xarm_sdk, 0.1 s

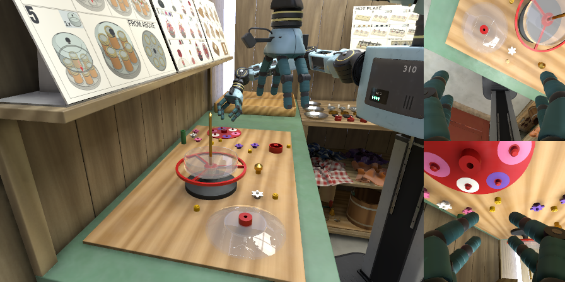R 455 -507 108, 49 48 -72, -70 72 0, 37, tips 19 -27 131, 19 26 131, -19 27 131, -19 -27 131. L 516 77 316, 0 0 -100, 0 -100 0, 112, tips 19 66 131, 19 -66 131, -19 -66 131, -19 66 131. Base. Camera 795 584 427, -22 -91 -36, -97 24 -1
right.set_servo_cartesian([455.3, -507.1, 107.8, -179.7, 43.6, -135.5])
right.set_gripper_position(279)
right.move_thumb(18.7, -26.8, 130.5)
right.move_index(18.6, 26.1, 130.6)
right.move_middle(-18.6, 26.7, 131.0)
right.move_ring(-18.6, -26.7, 131.0)
left.set_servo_cartesian([516.3, 76.9, 316.0, -179.9, 0.1, 0.0])
left.set_gripper_position(850)
left.move_thumb(18.6, 66.1, 131.0)
left.move_index(18.6, -66.1, 131.0)
left.move_middle(-18.6, -66.1, 131.0)
left.move_ring(-18.6, 66.1, 131.0)
base.move(0.0, 0.0, 0.0)

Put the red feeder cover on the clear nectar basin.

right.set_servo_cartesian([440.9, -553.9, 78.9, -179.9, 43.1, -138.1])
right.move_index(18.6, 26.1, 130.5)
right.move_middle(-18.6, 26.8, 130.9)
right.move_ring(-18.6, -26.8, 131.0)
left.set_servo_cartesian([516.3, 76.8, 316.0, -179.9, 0.1, 0.0])
